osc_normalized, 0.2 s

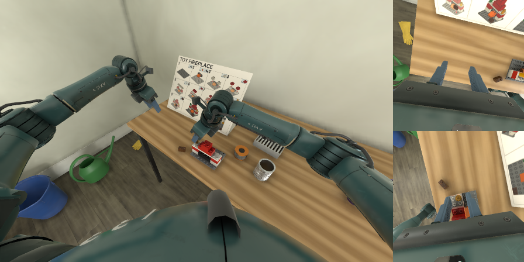R 483 58 90, 20 33 -92, 86 -50 0, 35. L 597 280 135, 27 -15 -95, -50 -87 0, 51. Base. Camera 110 11 500, 70 10 -71, 14 -99 0

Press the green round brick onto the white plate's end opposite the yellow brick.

[0.085, -0.192, 0.135, -0.071, 0.017, -0.293, 0.37, 0.000, 0.000, 0.000, 0.000, 0.000, 0.000, 0.08, 0.000, 0.000, 0.000]
